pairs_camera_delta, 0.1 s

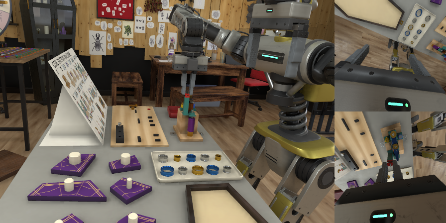R 69 -71 935, -7 95 30, 99 2 16, 15. L 212 -94 562, -7 95 30, -35 -31 89, 110. Base. Camera 383, 7 -95 -30

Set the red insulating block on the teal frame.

R: position x=+0 y=+2 z=+1 grip=-15 | base forward=+0 left=+0 turn_left=+0.0
